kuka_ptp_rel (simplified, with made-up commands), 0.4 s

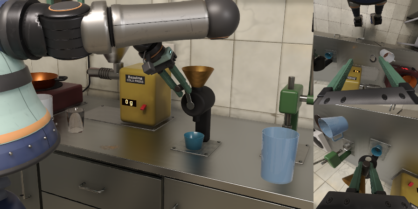R joints 105 71 -111 128 -127 95 -115, 423 -395 199, 38 -50 -78, 23 86 -45, 19. L joints 124 -1 -96 69 124 -97 70, 407 -51 373, 0 0 -100, 0 100 0, 80. Torso joints 331. Camera -642 -562 459, 94 22 -27, 23 -97 0

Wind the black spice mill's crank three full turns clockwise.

R: PTP_REL {A1 -3.81, A2 10.61, A3 -2.58, A4 -1.88, A5 -7.68, A6 -9.18, A7 -6.99}
R: GRIP(0.5)
L: PTP_REL {A1 -0.14, A2 0.01, A3 -0.06, A4 -0.29, A5 -0.04, A6 -0.07, A7 -0.29}
